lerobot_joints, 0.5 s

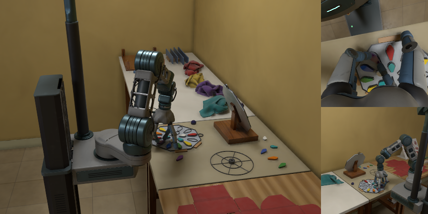R joints 55 -113 22 115 -6 50 27, 307 150 33, -12 -7 -99, 81 56 -14, 29, tips 0 -24 156, 98 0 156, 0 24 156, -98 0 156. Torso joints 576. Base. Camera 20 -1304 884, 17 89 -42, 98 -19 0
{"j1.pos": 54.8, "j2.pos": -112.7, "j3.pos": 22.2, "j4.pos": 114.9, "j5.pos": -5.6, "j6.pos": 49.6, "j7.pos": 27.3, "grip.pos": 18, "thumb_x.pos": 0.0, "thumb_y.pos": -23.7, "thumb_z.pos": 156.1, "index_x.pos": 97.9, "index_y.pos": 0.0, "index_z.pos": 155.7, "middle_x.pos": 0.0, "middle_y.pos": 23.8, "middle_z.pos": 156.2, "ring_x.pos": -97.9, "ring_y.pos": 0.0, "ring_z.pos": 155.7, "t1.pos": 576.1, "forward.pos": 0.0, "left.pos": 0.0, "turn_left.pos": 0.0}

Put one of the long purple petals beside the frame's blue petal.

{"j1.pos": 57.5, "j2.pos": -118.5, "j3.pos": 18.9, "j4.pos": 120.9, "j5.pos": -0.3, "j6.pos": 40.3, "j7.pos": 26.5, "grip.pos": 9, "thumb_x.pos": 0.0, "thumb_y.pos": -20.2, "thumb_z.pos": 154.7, "index_x.pos": 97.5, "index_y.pos": 0.0, "index_z.pos": 155.9, "middle_x.pos": 0.0, "middle_y.pos": 17.9, "middle_z.pos": 153.9, "ring_x.pos": -97.5, "ring_y.pos": 0.0, "ring_z.pos": 155.9, "t1.pos": 576.1, "forward.pos": 0.0, "left.pos": 0.0, "turn_left.pos": 0.0}
